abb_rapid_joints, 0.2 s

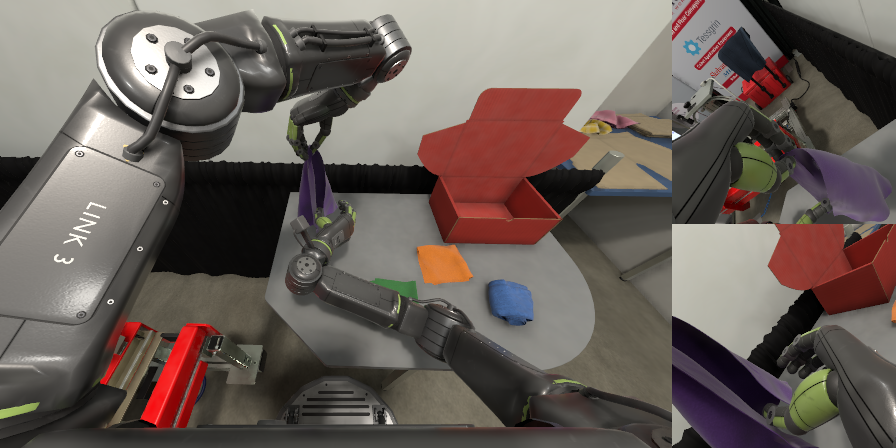R joints 36 1 -68 95 131 99 -26, 540 13 936, 94 24 -24, 26 -96 8, 46, tips 15 16 124, 21 77 125, 4 77 125, -13 78 122, -28 80 109. L joints 119 -12 -122 45 101 -115 125, 551 56 1103, 1 14 -99, -10 -99 -14, 0, tips 16 -44 122, 22 -55 125, 4 -57 124, -13 -52 122, -28 -54 109. Torso joints 393. Base. Head 0 48. Camera 102 0 1360, 67 0 -74, 0 -100 0
T_ROB_R: MoveAbsJ [36.2,1.2,-68.0,94.6,131.1,98.8,-26.4], vmax, fine, tool0;
T_ROB_R: g_MoveTo 45.6;
T_ROB_R: Set_thumb [14.8,16.5,124.4];
T_ROB_R: Set_index [21.2,76.9,125.5];
T_ROB_R: Set_middle [3.9,77.2,125.3];
T_ROB_R: Set_ring [-12.6,77.8,121.5];
T_ROB_R: Set_little [-27.8,79.6,109.4];
T_ROB_L: MoveAbsJ [118.7,-12.4,-122.3,45.3,101.0,-115.4,124.9], vmax, fine, tool0;
T_ROB_L: g_MoveTo 0.0;
T_ROB_L: Set_thumb [16.2,-44.3,121.9];
T_ROB_L: Set_index [21.5,-55.4,124.9];
T_ROB_L: Set_middle [4.1,-56.9,124.3];
T_ROB_L: Set_ring [-12.6,-52.0,121.8];
T_ROB_L: Set_little [-28.0,-54.2,109.4];
Set_torso [392.6];
Set_base [0.0,0.0,0.0];
Set_head [-0.1,47.9];

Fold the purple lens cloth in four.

T_ROB_R: MoveAbsJ [36.2,1.2,-67.8,94.3,131.2,98.5,-26.3], vmax, fine, tool0;
T_ROB_R: g_MoveTo 45.4;
T_ROB_R: Set_thumb [14.9,16.8,124.4];
T_ROB_R: Set_index [21.1,76.4,125.5];
T_ROB_R: Set_ring [-12.6,78.2,121.6];
T_ROB_R: Set_little [-27.7,79.3,109.4];
T_ROB_L: Set_thumb [16.1,-52.2,118.8];
T_ROB_L: Set_index [20.8,-47.8,122.0];
T_ROB_L: Set_middle [4.3,-54.7,123.4];
T_ROB_L: Set_ring [-12.6,-52.8,121.8];
T_ROB_L: Set_little [-27.9,-54.2,109.4];
